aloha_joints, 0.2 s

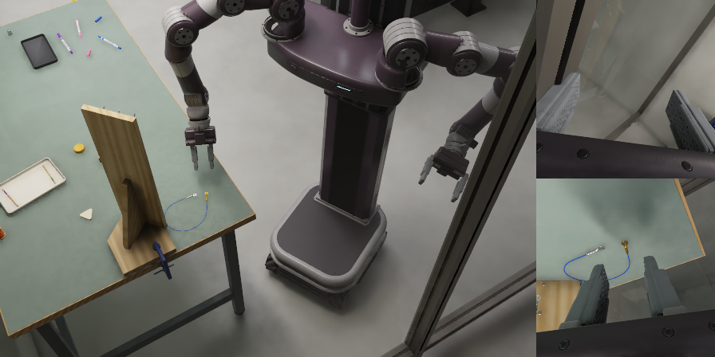R joints 38 71 31 87 -64 -39 -16, 385 -285 84, 45 36 -82, -62 78 0, 40. L joints 122 103 -8 110 -113 -75 173, 160 404 197, 99 11 -7, 12 -95 27, 94. Torso joints 933. Base. Camera 1260 586 1575, -50 -35 -79, -55 83 -3
[2.138, 1.795, -0.139, 1.923, -1.965, -1.316, 3.015, 1.00, 0.666, 1.245, 0.547, 1.523, -1.116, -0.673, -0.272, 0.42, 0.933, 0.000, 0.000, 0.000]

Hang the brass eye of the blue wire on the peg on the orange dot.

[2.136, 1.795, -0.139, 1.923, -1.964, -1.317, 3.015, 1.00, 0.602, 1.282, 0.533, 1.480, -1.080, -0.673, -0.237, 0.22, 0.933, 0.000, 0.000, 0.000]
